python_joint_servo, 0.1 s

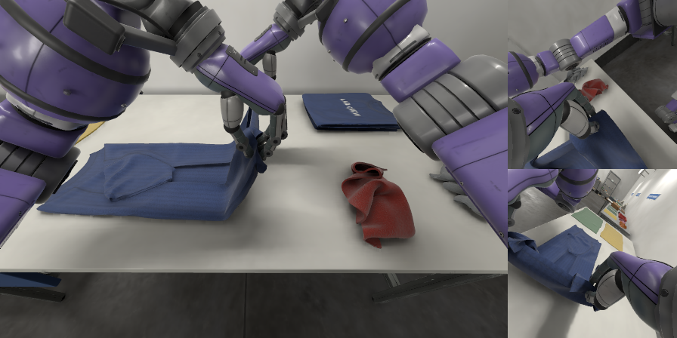R joints 125 14 -56 57 97 -92 -43, 611 -4 987, 0 0 -100, 3 100 0, 6, tips 16 39 122, 21 60 125, 4 60 124, -13 58 122. L joints 112 28 -46 114 100 -93 -7, 412 0 987, 0 0 -100, 3 100 0, 4, tips 16 -40 123, 20 -59 125, 4 -59 124, -13 -55 122. Torso joints 276. Base. Head 0 46. Camera 205 0 1159, 70 0 -72, 0 -100 0
right.servo_j([2.188, 0.251, -0.983, 1.001, 1.701, -1.599, -0.749])
right.gripper.move(0.006)
right.move_thumb(0.016, 0.039, 0.122)
right.move_index(0.021, 0.060, 0.125)
right.move_middle(0.004, 0.060, 0.124)
right.move_ring(-0.013, 0.058, 0.122)
left.servo_j([1.962, 0.489, -0.797, 1.988, 1.745, -1.615, -0.119])
left.gripper.move(0.004)
left.move_thumb(0.016, -0.040, 0.123)
left.move_index(0.020, -0.059, 0.125)
left.move_middle(0.004, -0.059, 0.124)
left.move_ring(-0.013, -0.055, 0.122)
torso.move(0.276)
base.move(0.000, 0.000, 0.000)
head.move(-0.001, 0.800)

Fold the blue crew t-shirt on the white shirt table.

right.servo_j([2.189, 0.250, -0.984, 1.001, 1.701, -1.599, -0.749])
right.gripper.move(0.000)
right.move_thumb(0.016, 0.048, 0.119)
right.move_index(0.021, 0.053, 0.123)
right.move_middle(0.005, 0.057, 0.123)
right.move_ring(-0.013, 0.057, 0.122)
left.servo_j([1.961, 0.491, -0.796, 1.989, 1.746, -1.615, -0.120])
left.gripper.move(0.000)
left.move_thumb(0.017, -0.051, 0.119)
left.move_index(0.021, -0.052, 0.123)
left.move_middle(0.005, -0.056, 0.123)
base.move(0.000, 0.002, 0.000)
head.move(-0.004, 0.800)
